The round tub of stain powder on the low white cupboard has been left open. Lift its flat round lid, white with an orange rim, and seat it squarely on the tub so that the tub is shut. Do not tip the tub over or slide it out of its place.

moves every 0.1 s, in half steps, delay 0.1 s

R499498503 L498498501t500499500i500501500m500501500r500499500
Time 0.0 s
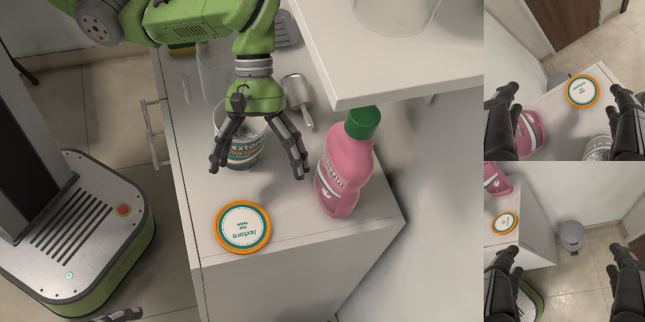C558 R467673270562577513509509401126t518426647i518574647m482574647r482426647e387661316 L513673350507575434408531525126t518574647i518426647m482426647r482574647e444656422

L496488500502506490500t500498501i500502501m500502501r500498501
L490474498508518474500t500491503i500513504m500513504r500487504
R498498501 L480458494513530457500t500498500i500503500m500503500r500497500
L470448492517540446500t500495501i500509502m500509502r500491502
L460450490522544442500t500487502i500521503m500521503r500479503
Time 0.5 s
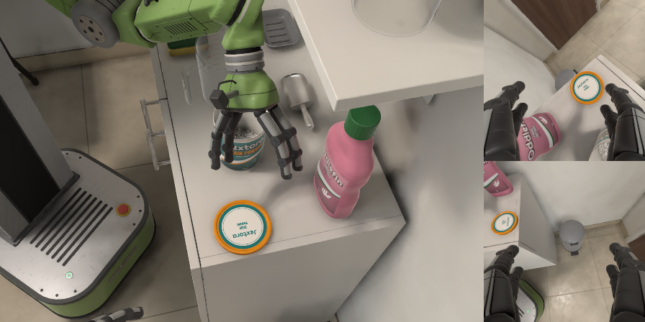C558 R467673270562577513509509401126t518426647i518574647m482574647r482426647e387661316 L511667349514577437422548541119t518569648i518433649m482433649r482567649e443656421

L452456487526546442500t500499500i500501500m500501500r500499500
L449476484529546443500t500494501i500509501m500509501r500491501
L448504482532546446500t500509497i500485496m500485496r500515496
L455532483533546448500
L467548486536548449500
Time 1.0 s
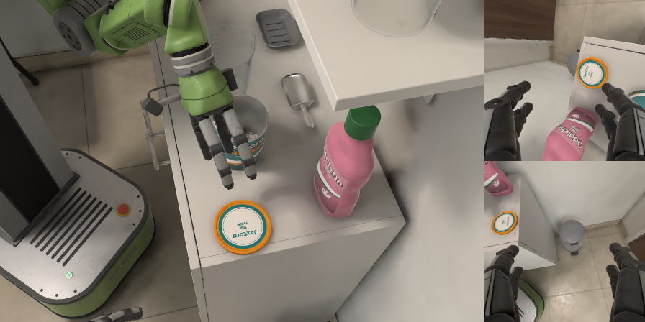C558 R467673270562577513509509401126t518426647i518574647m482574647r482426647e387661316 L499662345531580448478559578111t518565648i518438649m482438649r482562649e435659418

L480558489539548451500
L490562492540546453500
L495562494541546455500
L499560494543544459500
L501550497537538466500
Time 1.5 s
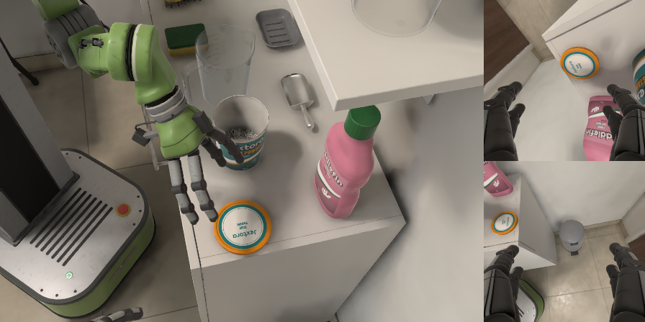C558 R467673270562577513509509401126t518426647i518574647m482574647r482426647e387661316 L496677342546580461535524591123t518570647i518430647m482430647r482570647e427668419

L502538499530528473500
L502522499517518484500
L500508500
L499500503502500499500
hold
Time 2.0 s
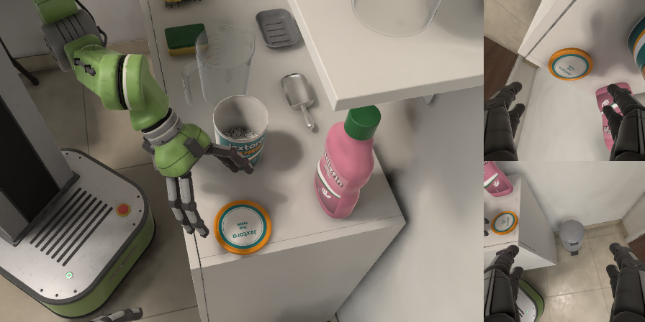C558 R467673270562577513509509401126t518426647i518574647m482574647r482426647e387661316 L496685342553578467553500585123t518570647i518430647m482430647r482570647e424671419

L499498503500500500500
hold
hold
L513508499
L531522490
L546542486
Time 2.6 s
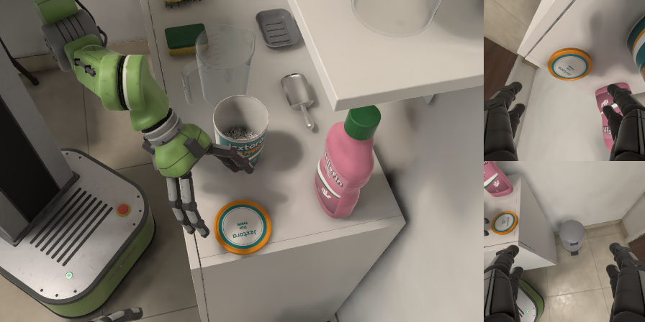C558 R467673270562577513509509401126t518426647i518574647m482574647r482426647e387661316 L497685342553578467553500585123t518570647i518430647m482430647r482570647e425671419

L552558483
L544566486
L530562493
L515552500497500499500
L505540502
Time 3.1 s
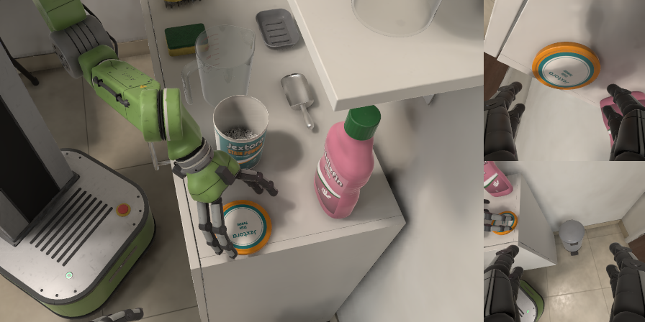C558 R467673270562577513509509401126t518426647i518574647m482574647r482426647e387661316 L509700337553579467553500585123t518570647i518430647m482430647r482570647e429672416

L499524503
hold
L499502503
hold
hold
hold
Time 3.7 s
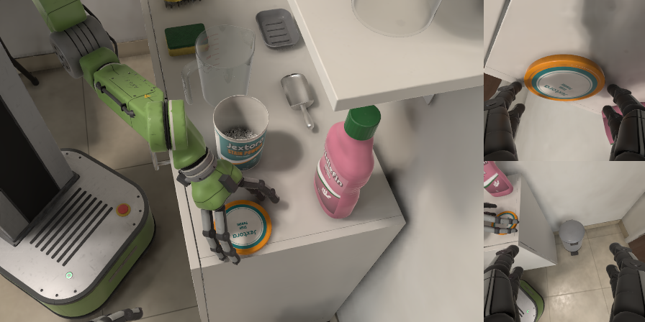C558 R467673270562577513509509401126t518426647i518574647m482574647r482426647e387661316 L510705338553578467553500585123t518570647i518430647m482430647r482570647e429673417

hold
hold
L499500503
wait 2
Lt500496500i500503500m500502500r500498500
Lt500490500i500508500m500508500r500492500
L499500503t500487500i500512500m500511500r500489500
Li500512500m500510499r500489499
Lt500496500i500503500m500510499r500490499
Lt501505501i500499501m500511500r500489500
L499500503i500499501m500512500r500488500
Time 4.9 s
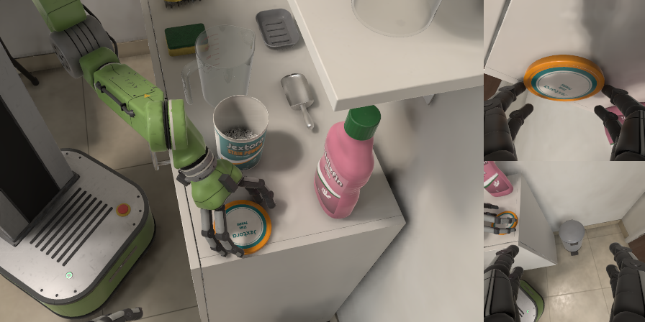C558 R467673270562577513509509401126t518426647i518574647m482574647r482426647e387661316 L510705338553578467553500585109t518561646i518436646m482445646r482554646e429673417

Lm500513500r500487500
Lm500512500r500488500
Lm500512500r500488500
Lt500495500i500502500m500501500r500499500
Lt500481500i500521502m500515497r500485497
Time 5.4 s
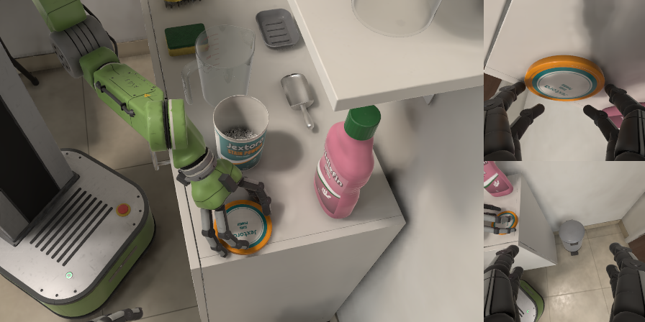C558 R467673270562577513509509401126t518426647i518574647m482574647r482426647e387661316 L510705338553578467553500585114t519566647i518436647m482463647r482537647e429673417

Lt500468500i500539500m500529492r500471492
Lt500464498i500549496m500538487r500463487
L499496503t500467498m500526491r500474491
L499476503t500462496i500554492m500516494r500484494
L500446500i500553493m500508498r500491498
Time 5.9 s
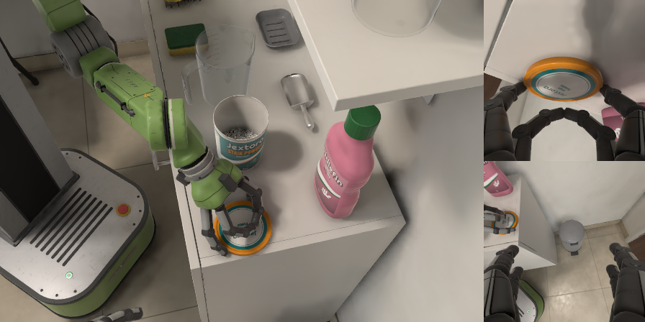C558 R467673270562577513509509401126t518426647i518574647m482574647r482426647e387661316 L509705338553578467553500585104t518558647i518438647m482494638r482506638e429673417

L501414502m500509497r500491497
L499394507
L500388520501500502500e522476477
L500390533e525476482
L501400555503498503500
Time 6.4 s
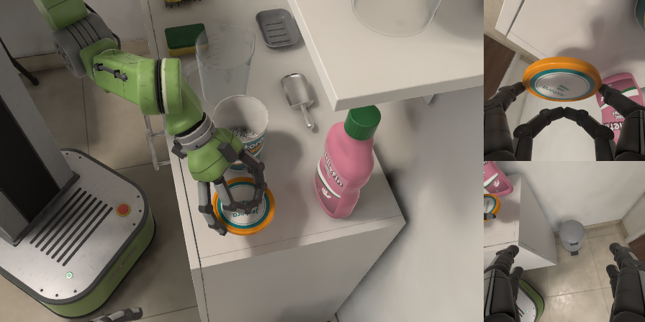C558 R467673270562577513510509401126t518426647i518574647m482574647r482426647e387661316 L509681340553578467553501585104t518556646i518437646m482494639r482506639e432669414

L501416574
L502440596502500504500
L500462607502500504500
L499486615502498504500
L499502610503498503500
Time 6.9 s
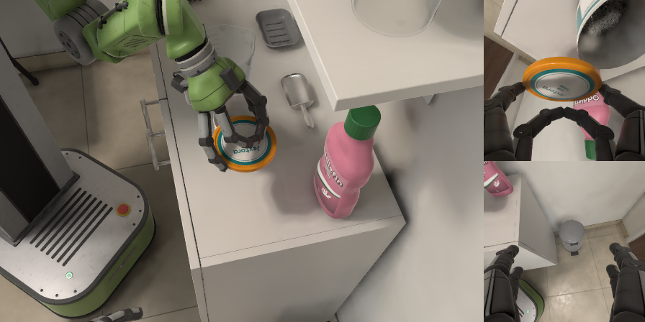C558 R467673270562577513510509401126t518426647i518574647m482574647r482426647e387661316 L509665362551580468553501585104t518556646i518437646m482494639r482506639e433665419

L499514590
L499520566502500504500
L499516536
hold
hold
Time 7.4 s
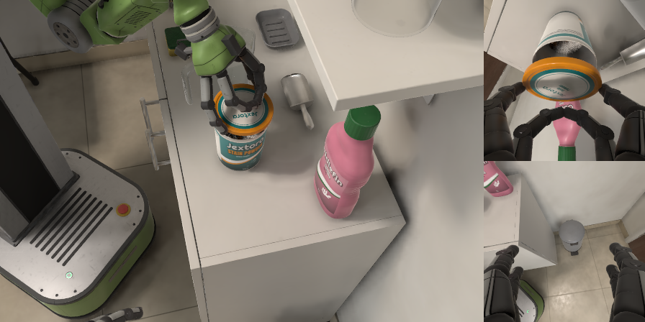C558 R467673270562577513509509401126t518426647i518574647m482574647r482426647e387661316 L509668379549581469552501585104t518556646i518437646m482494639r482506639e428667428

hold
L503514503508498507500
L508530503511498515500
L507528501508500512500
L503518501502500505500
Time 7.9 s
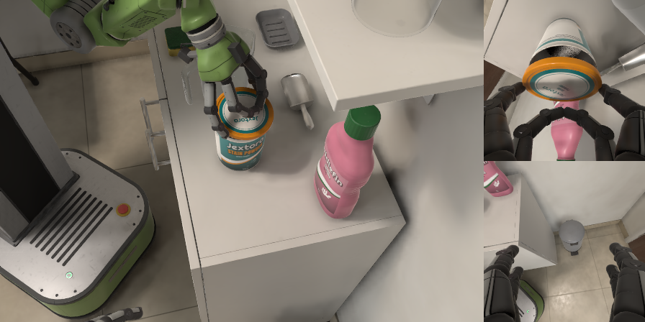C558 R467673270562577513509509401126t518426647i518574647m482574647r482426647e387661316 L510672380544586473552500586104t518556646i518437646m482494639r482506639e430666427

L495508504
L492500506
L490498507498500496500
L492500506498500495500
L494506505494500492500
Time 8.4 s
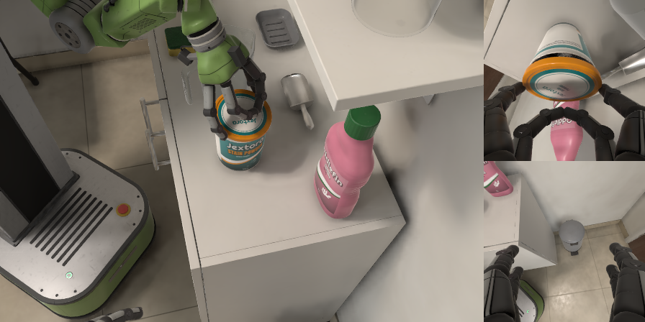C558 R467673270562577513509509401126t518426647i518574647m482574647r482426647e387661316 L509674380544586473552500586104t518556646i518437646m482494639r482506639e429667428

L493506503492500488500
L494506505492500486500
L495506504492500488500
L497508503496500491500
L499510503498500496500
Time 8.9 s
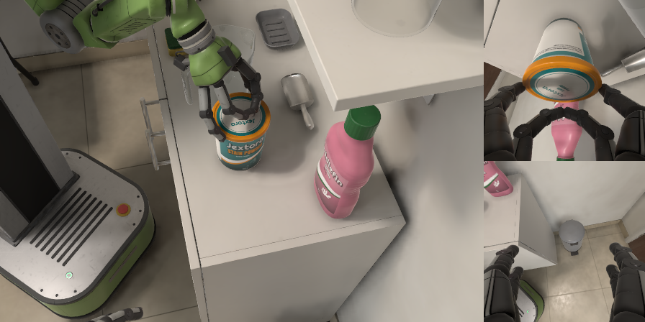C558 R467673270562577513509509401126t518426647i518574647m482574647r482426647e387661316 L508675381552579468552500586104t518556646i518436646m482494639r482506639e422671432

L499514503
L499520503
L499524503
L499528503
L499526503
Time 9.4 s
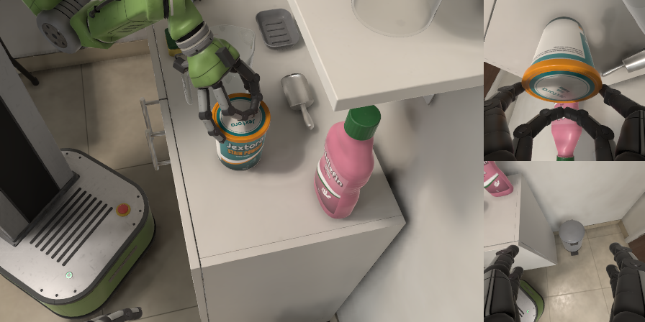C558 R467673270562577513509509401126t518426647i518574647m482574647r482426647e387661316 L508676381554578467552500586104t518556646i518436645m482494639r482506639e420672433

hold
hold
L501514502t501472499i500542499m500507497r500493497
L501506502t500491501i500514502m500502499r500498499
L501502502t500501500i500499500m500499500r500501500e504504498
L500500500t500502500m500499500r500501500e504504498
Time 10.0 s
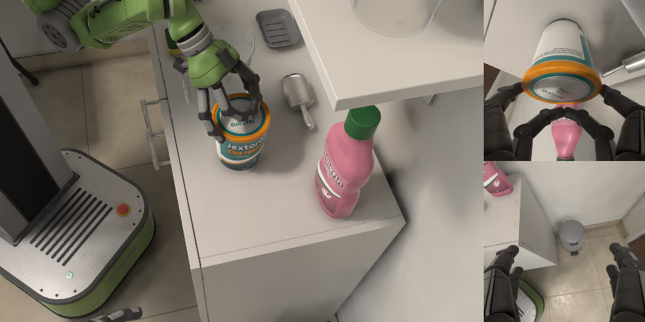C558 R467673270562577513509509401126t518426647i518574647m482574647r482426647e388661316 L508677381553578468552500586104t517556646i518436645m482494640r482506640e421672433

L498498501t500502500i500499501m500498500r500502500e502502499
L498494501t500502500i500499501m500498500r500502500e502498499
L495486504t500504500i500496501m500491502r500509502e504496498
L492476506t501506500i500492501m500476505r500524505e504494498
L484464509t501509500m500464506r500536506e505492498
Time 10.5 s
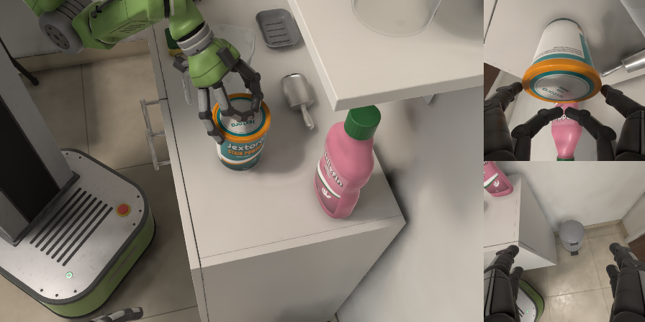C558 R467673270562577513509509401126t518426647i518574647m482574647r482426647e387661316 L508676381553579468552500586112t517560646i518432646m482490640r482510640e421672432

L476454515t501512501i500497501m500458505r500542505
L464446523t500507501m500461502r500539502
L452444530t500504501m500472501r500528501
L443446535t500502500m500481499r500519499
L440454536r500510499
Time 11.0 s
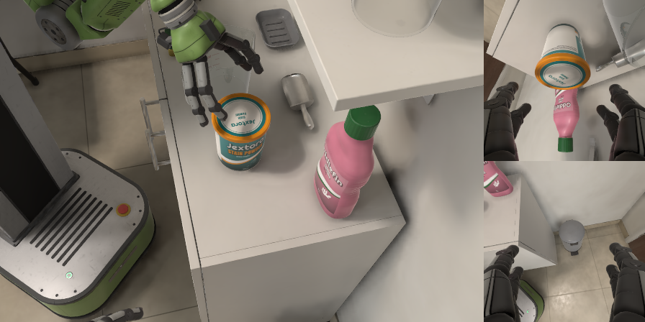C558 R467673270562577513510509401126t518426647i518574647m482574647r482426647e387661316 L500664385553578468552500586126t518573647i518425647m482436648r482564648e420669433

L447464533
L461476526t500499500
L478488514
L492496506
hold
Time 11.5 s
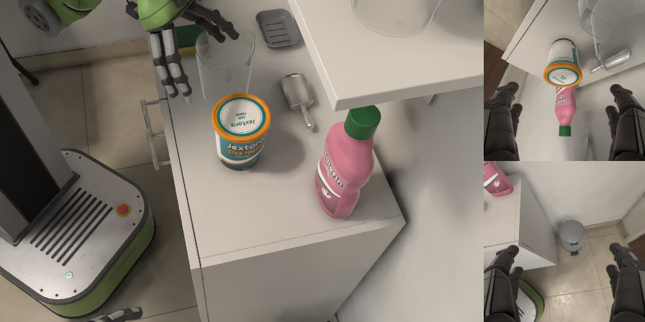C558 R467673270562577513509509401126t518426647i518574647m482574647r482426647e387661316 L489655392553578468552500586126t518574647i518426647m482426647r482574647e413665437

hold
hold
hold
hold
hold
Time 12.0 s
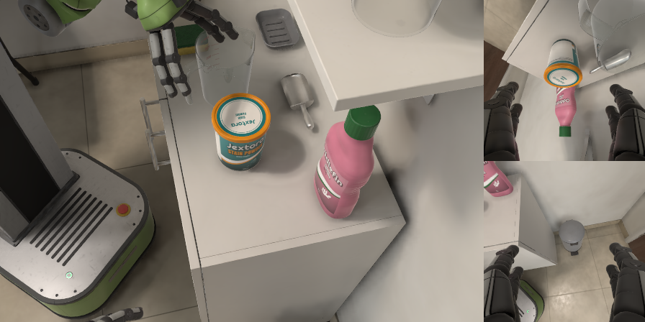C558 R467673270562577513509509401126t518426647i518574647m482574647r482426647e387661316 L489655392553579468552500586126t518574647i518426647m482426647r482574647e413665437

hold
hold
hold
hold
hold
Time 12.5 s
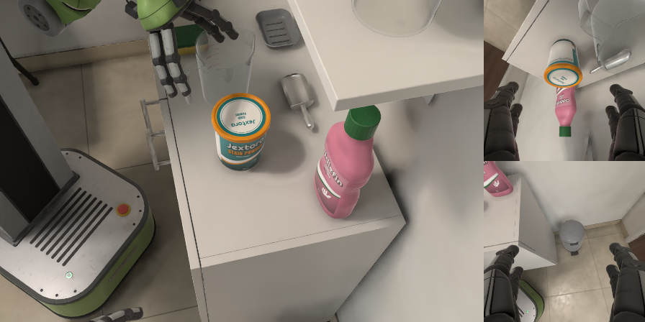C558 R467673270562577513509509401126t518426647i518574647m482574647r482426647e387661316 L489655392553579468552500586126t518574647i518426647m482426647r482574647e413665437

done
